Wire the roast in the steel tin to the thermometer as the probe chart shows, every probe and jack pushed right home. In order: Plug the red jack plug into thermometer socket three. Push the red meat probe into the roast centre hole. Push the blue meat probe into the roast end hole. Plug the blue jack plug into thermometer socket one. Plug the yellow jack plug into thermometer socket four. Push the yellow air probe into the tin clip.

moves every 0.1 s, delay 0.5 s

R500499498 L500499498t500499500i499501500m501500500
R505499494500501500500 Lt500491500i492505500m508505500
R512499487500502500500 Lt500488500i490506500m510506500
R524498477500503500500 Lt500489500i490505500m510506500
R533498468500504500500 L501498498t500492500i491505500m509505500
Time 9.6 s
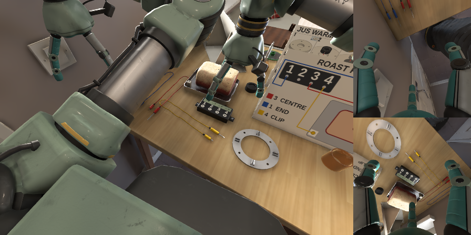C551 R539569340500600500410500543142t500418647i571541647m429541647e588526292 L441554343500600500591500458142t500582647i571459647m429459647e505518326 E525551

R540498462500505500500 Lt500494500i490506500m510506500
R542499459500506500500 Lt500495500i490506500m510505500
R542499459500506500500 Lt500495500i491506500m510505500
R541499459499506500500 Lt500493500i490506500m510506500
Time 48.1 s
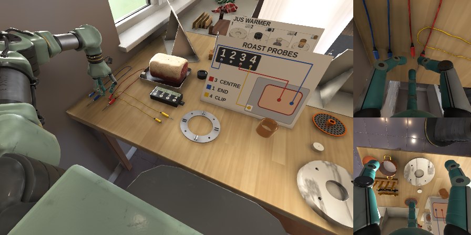C551 R629569256500600500436500577142t500418647i571541647m429541647e639537191 L413622393496599487597507525027t500521646i519489646m481489646e402544335 E525551

L500503500
L500501500
hold
L500499499
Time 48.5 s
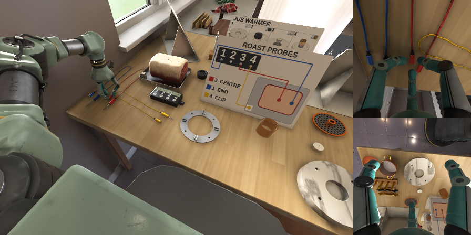C551 R629569256500600500436500577142t500418647i571541647m429541647e639537191 L414628394497599486595507531027t500521646i519489646m481489646e405547336 E525551

hold
hold
L500499498500499500500
L500500498
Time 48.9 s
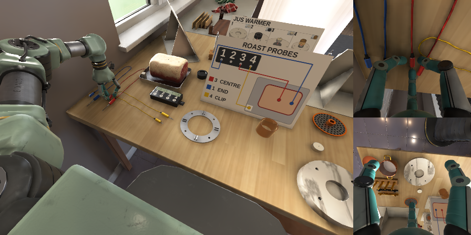C551 R629569256500600500436500577142t500418647i571541647m429541647e639537191 L414629395497599486595507530027t500521646i519489646m481489646e405548337 E525551

L500501499
L500501499t500497500i497502500m503502500
L500501500t500496500i496503500m504502500
L500502499
L500502499t500496500i496503500m499500500
L500502499t500496500i496502500m499499500
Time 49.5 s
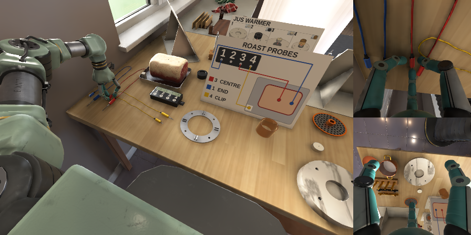C551 R629569256500600500436500577142t500418647i571541647m429541647e639537191 L414630395497599486595507531027t500521646i519489646m481489646e405548337 E525551

Lt500496500i496502500
L500502499t500496500i496502500
Lt500499499i497502498m503502499
Lt500494496i491507494m511507495
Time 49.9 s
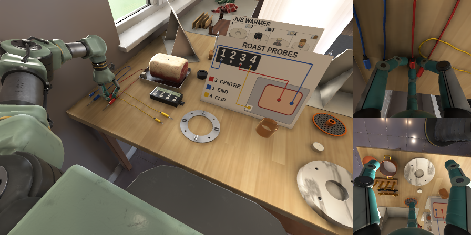C551 R629569256500600500436500577142t500418647i571541647m429541647e639537192 L414630395497599486595507531020t500518646i515491646m483490646e406549337 E525551

Lt500489494i484510490m517511491
Lt500487493i483510489m519511490
L500499500m516509492
L500495500t500487493i487512490m510505495
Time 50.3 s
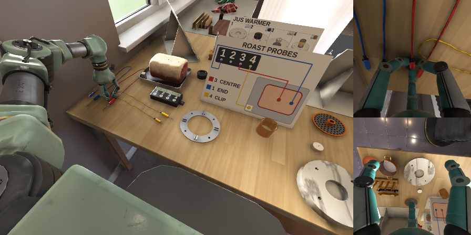C551 R629569256500600500436500577142t500418647i571541647m429541647e639537192 L414630395497599486595507531017t500514646i512492647m482489646e406549337 E525551

L499491499t500487493i487514490m506503498
L499486499
L499482498i488515490
L500482498
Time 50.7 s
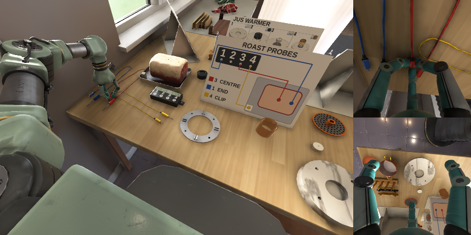C551 R629569256500600500436500577142t500418647i571541647m429541647e639537192 L414631395497599486595507531007t500513645i508492645m490495642e406549338 E525551

L500488498t500486493i489516490m506502497
L500494499t500488494i492515492m503500499
Lt500490496i495514494m500498501
Lt500490495i494515493
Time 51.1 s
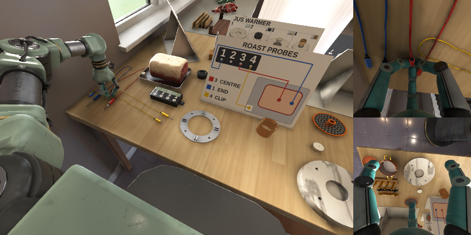C551 R629569256500600500436500577142t500418647i571541647m429541647e639537191 L414627395497599486595507531006t500513645i507492645m491495643e405547336 E525551

Lm499498501
Lt500489494
L500499498
L500503498
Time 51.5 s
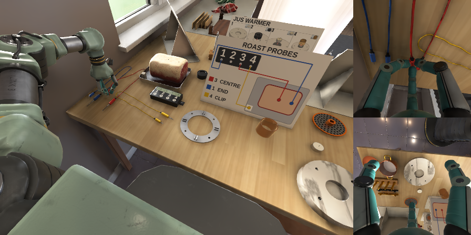C551 R629569256500600500436500577142t500418647i571541647m429541647e639537191 L414624395497599486595507531007t500513645i508493645m491495643e404546336 E525551

L500507498500500499500
L500510499
L500511499t500488494m498500501
L499509499
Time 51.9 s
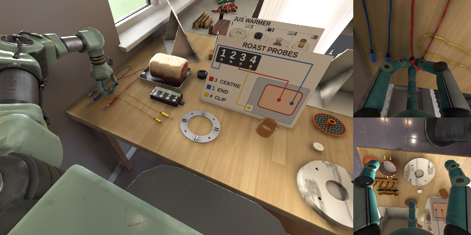C551 R629569256500600500436500577142t500418647i571541647m429541647e639537191 L414624395497599486595507531008t500513646i509493645m490494643e404545336 E525551

L499506498t500490495i493511494
Lt500496498i498505498m501500500
Lt500501500i501500500
Lt500502500i502499500m499499500
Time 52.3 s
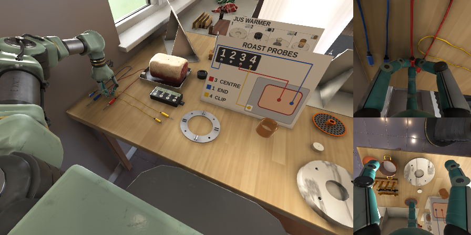C551 R629569256500600500436500577142t500418647i571541647m429541647e639537191 L414628395498599486595506531008t500513646i509493645m490494643e405548337 E525551

Lt500503500i502499500m497498500
Lt500504500i503499500m496497500
Lt500505500i507497500m494497501
Lm496498502
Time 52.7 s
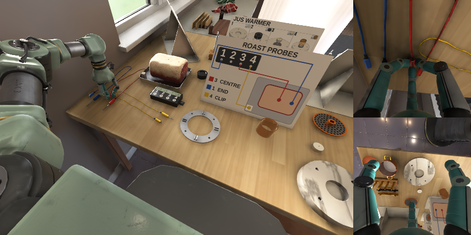C551 R629569256500600500436500577142t500418647i571541647m429541647e639537191 L414629395498599486595506531010t500514646i509493646m490493644e405548337 E525551

Li505498501m496499502
Li503499501m498499502
Lt500501501m498499501
hold
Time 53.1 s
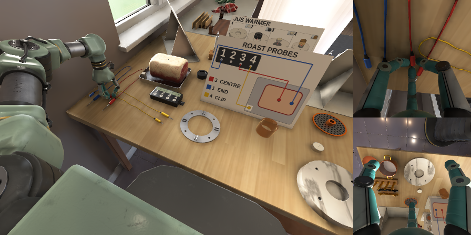C551 R629569256500600500436500577142t500418647i571541647m429541647e639537191 L414629395498599486595506531019t500519646i513491646m486491644e405548337 E525551

hold
Li501500500
hold
L500495499
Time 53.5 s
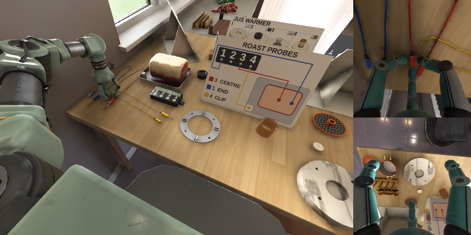C551 R629569256500600500436500577142t500418647i571541647m429541647e639537191 L414629395498599486595506531026t500521646i518489646m482490646e405548337 E525551

L500490499
L500486499e502491502
L500485499
L500487499
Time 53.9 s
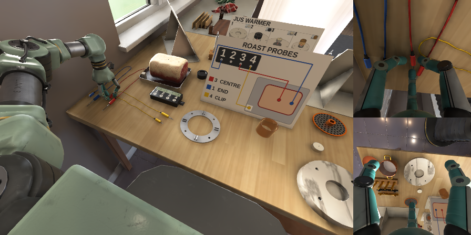C551 R629569256500600500436500577142t500418647i571541647m429541647e639537191 L414629395498599486595506531028t500522647i519489646m481489646e405548337 E525551

L500491498
L500494498
hold
L500498499
